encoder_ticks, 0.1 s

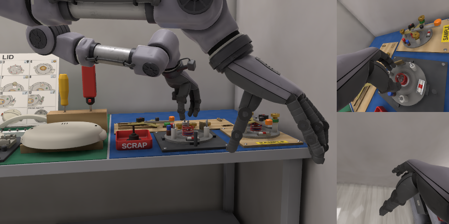R joints 28 -15 58 161 50 -170, 622 -8 113, 0 0 -100, 100 0 0, 96, tips 15 -12 123, 26 105 124, 5 106 125, -16 106 122, -40 102 103. L joints -7 13 89 -25 -74 83, 376 453 74, 0 0 -100, -26 -97 0, 45, tips 15 -17 124, 23 -77 125, 5 -76 125, -11 -40 66, -27 -38 60. Torso joints 756. Base. Camera 627 -523 253, -30 94 -17, 95 30 -1
2370,1878,2703,3876,2619,118,96,15,-12,123,26,105,124,5,106,125,-16,106,122,-40,102,103,1966,2192,3062,1767,1201,2987,45,15,-17,124,23,-77,125,5,-76,125,-11,-40,66,-27,-38,60,756,0,0,2048

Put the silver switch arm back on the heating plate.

2369,1878,2703,3875,2619,118,96,15,-12,123,26,105,124,5,106,125,-16,106,122,-40,102,103,1952,2211,3118,1791,1158,2986,34,15,-24,124,22,-70,125,5,-70,125,-11,-40,66,-27,-38,59,756,0,0,2048
